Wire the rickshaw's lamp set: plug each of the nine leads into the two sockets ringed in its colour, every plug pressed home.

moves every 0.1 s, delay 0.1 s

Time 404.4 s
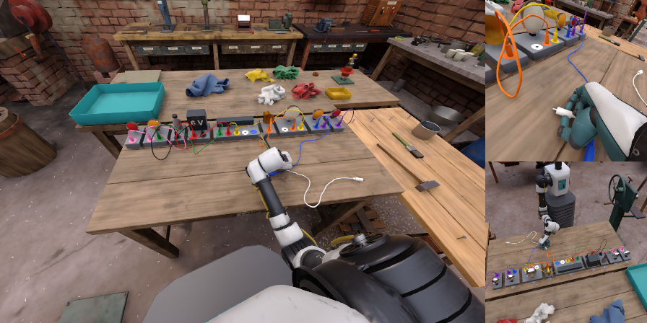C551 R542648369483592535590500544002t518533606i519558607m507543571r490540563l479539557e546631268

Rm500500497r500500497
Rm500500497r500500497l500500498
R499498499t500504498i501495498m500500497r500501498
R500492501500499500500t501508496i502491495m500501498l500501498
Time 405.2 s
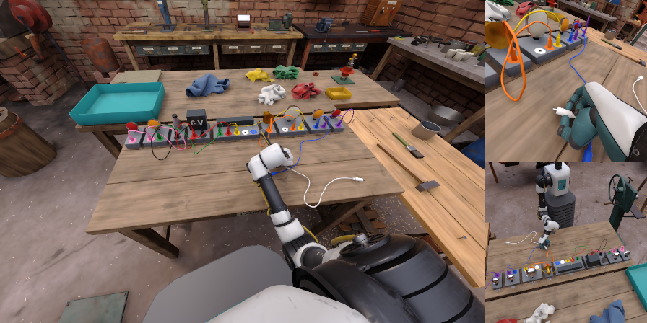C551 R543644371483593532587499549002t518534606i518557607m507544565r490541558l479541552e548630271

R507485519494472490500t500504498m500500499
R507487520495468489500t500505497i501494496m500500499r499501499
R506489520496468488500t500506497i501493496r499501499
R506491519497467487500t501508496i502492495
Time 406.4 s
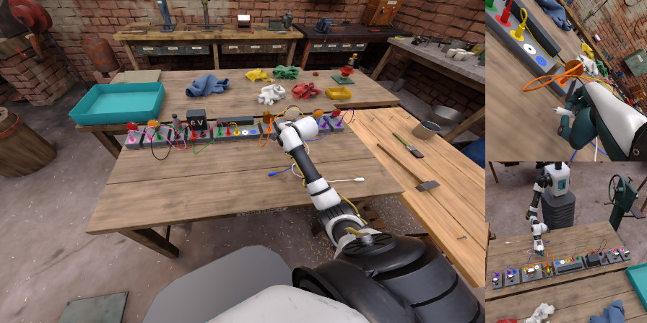C551 R552633394512597520470485594002t518534606i519557607m507545563r490543556l478542551e574615289

R507493516514471483500
R507493516516473482500
R508493517517474482500
R509493519519476481500
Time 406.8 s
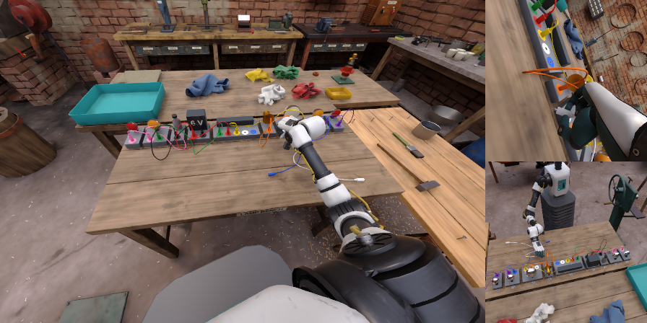C551 R555630403522585548427482566002t518534606i519557607m507545563r490543556l478542551e580611290

R509494521520479481500
R509496523520482482500
R507498523519486483500t501510496i502489495
R505500520516490487500t501509496i502490495
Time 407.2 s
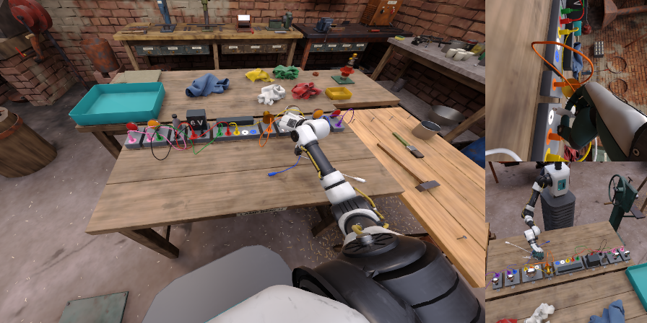C551 R559628414524562575408489538002t518534606i519557607m507545563r490543556l478542551e580609292

R503502517512493490500t501505498i501494497r500500499
R501503514508496494500
R499504511504498496500
R499502505
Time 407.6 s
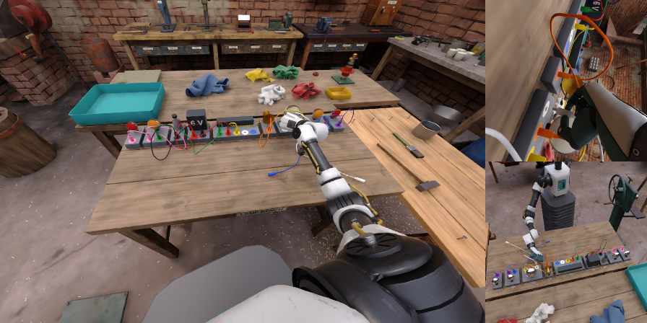C551 R560630422523547585404496529002t518534606i518557608m507545563r490543556l478542551e576609295

hold
hold
hold
hold
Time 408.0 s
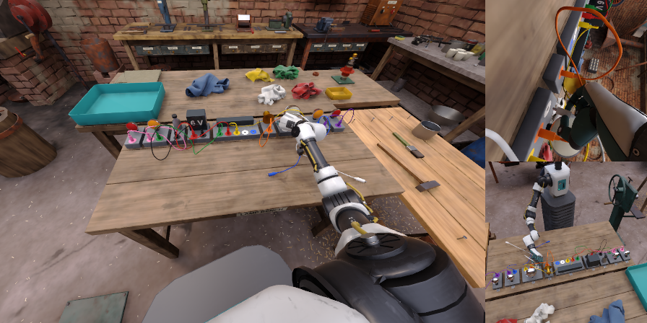C551 R560630423524546585404497528002t518534606i518557608m507545563r490543555l478542551e576609296

R499498499
R500498500
R500500503
R501501503
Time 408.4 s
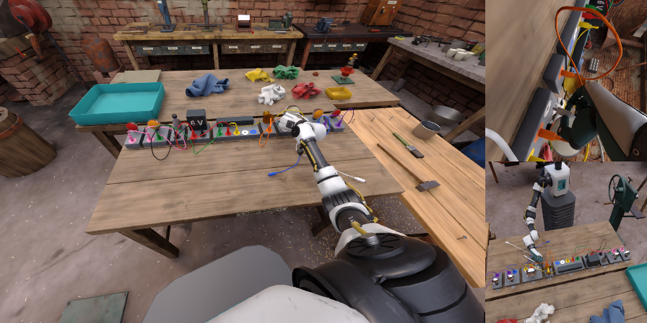C551 R560630423524546585404497528002t518534606i518557608m507545563r490543555l478542551e575609296

R500502501
R500502499
R499503499
R499503498
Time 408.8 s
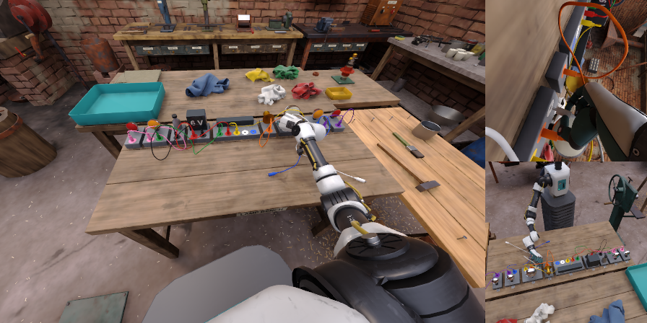C551 R561632424524546585404497528002t518534606i518557608m507545563r490543555l478542551e574609297

R499504496
R499503495
Rt500507497i501492496
R500502498t501508496i502491495
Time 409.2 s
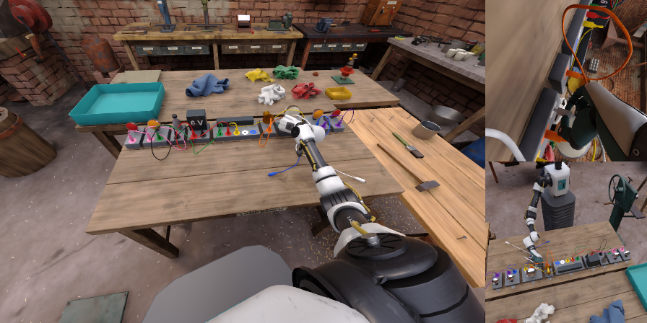C551 R561634424524546586404496528002t518534606i518558608m507545563r490543555l478542551e574609297

Rt501509496i502489495
Rt502511495i503488494
Rt502512494i503487493
hold
